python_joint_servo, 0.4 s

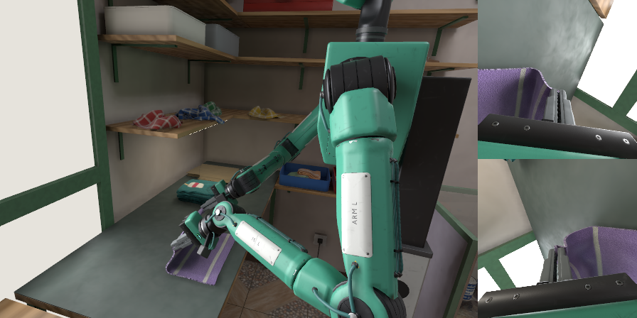R joints 38 24 -86 103 -12 -70 -1, 538 2 910, 77 16 -61, -62 0 -78, 4. L joints -13 26 -21 118 -13 -52 -40, 497 255 909, 78 5 -62, 61 17 78, 2. Torso joints 826. Base. Camera 96 839 1387, 34 -90 -28, -93 -36 5
right.servo_j([0.664, 0.411, -1.504, 1.800, -0.212, -1.220, -0.022])
right.gripper.move(0.004)
left.servo_j([-0.233, 0.452, -0.358, 2.051, -0.235, -0.913, -0.694])
left.gripper.move(0.002)
torso.move(0.826)
base.move(0.000, 0.000, 0.000)

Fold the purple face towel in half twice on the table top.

right.servo_j([0.571, 0.417, -1.577, 1.761, -0.496, -1.214, 0.133])
left.servo_j([-0.389, 0.348, -0.314, 1.990, -0.542, -0.670, -0.570])
left.gripper.move(0.003)
